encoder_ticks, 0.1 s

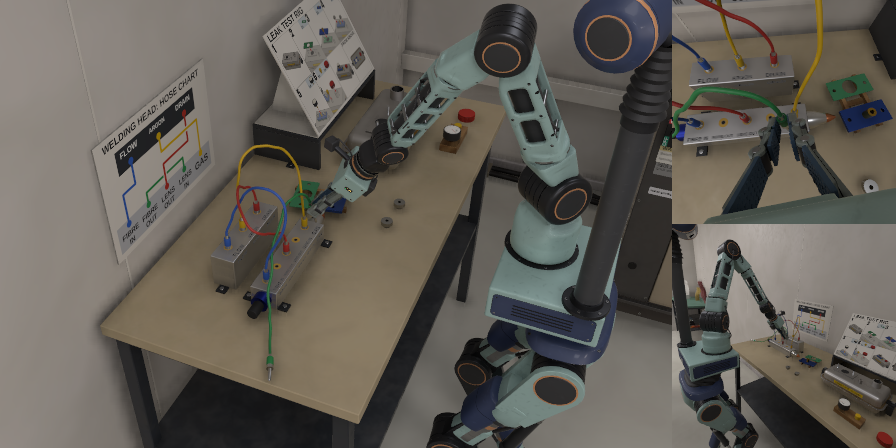R joints -45 21 -42 135 -28 -9 30, 526 24 147, 60 -6 -79, 11 -98 16, 13. Torso joints 369. Base. Camera -39 1266 1204, 30 -72 -63, -92 -39 0
1532,2284,1571,3589,1730,1948,2384,13,369,0,0,2048

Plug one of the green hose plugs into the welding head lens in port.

1529,2343,1581,3601,1851,1812,2414,0,368,0,0,2048
